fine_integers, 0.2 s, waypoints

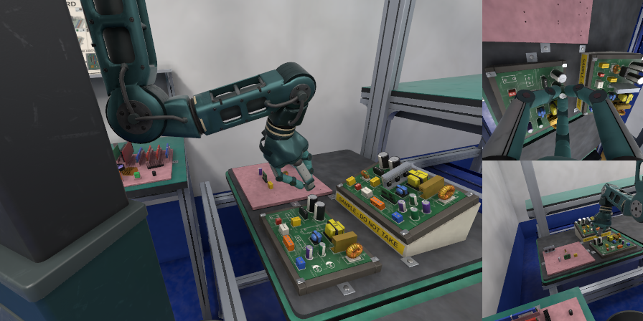R 283 -232 59, 33 -37 -87, 9 -90 42, 8, tips 0 -12 152, 11 6 152, -11 6 152. Base. Camera -208 -304 334, 83 40 -40, 41 -91 -6
28324,-23181,5879,26877,2271,4332,764,0,-1186,15189,1072,619,15198,-1050,606,15182,0,0,0

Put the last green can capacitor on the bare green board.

20968,-25728,5734,23195,12462,-8,0,0,-376,14751,107,39,14690,-24,49,14574,0,1,-1
